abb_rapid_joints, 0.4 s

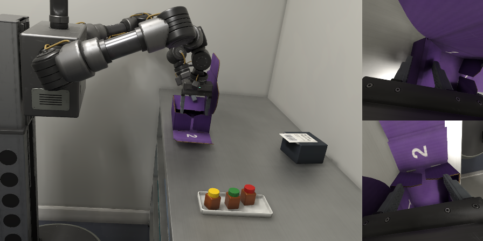R joints 116 4 -115 85 -66 28 87, 558 -50 89, 1 6 -100, -99 10 -1, 86. L joints 104 37 -103 108 -55 -6 -21, 599 157 77, 40 -35 -85, -11 -94 33, 43. Torso joints 684. Base. Camera 227 -1357 543, 20 92 -35, 98 -17 11
T_ROB_R: MoveAbsJ [115.8,4.3,-115.4,84.6,-65.6,27.7,87.0], vmax, fine, tool0;
T_ROB_R: g_MoveTo 85.8;
T_ROB_L: MoveAbsJ [104.4,37.0,-102.6,107.7,-55.2,-6.4,-21.4], vmax, fine, tool0;
T_ROB_L: g_MoveTo 43.4;
Set_torso [684.4];
Set_base [0.0,0.0,0.0];

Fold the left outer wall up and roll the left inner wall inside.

T_ROB_R: MoveAbsJ [115.0,4.2,-115.8,84.4,-65.3,27.1,87.0], vmax, fine, tool0;
T_ROB_R: g_MoveTo 85.9;
T_ROB_L: MoveAbsJ [105.5,25.5,-108.1,105.5,-65.6,-13.4,-17.0], vmax, fine, tool0;
T_ROB_L: g_MoveTo 43.2;
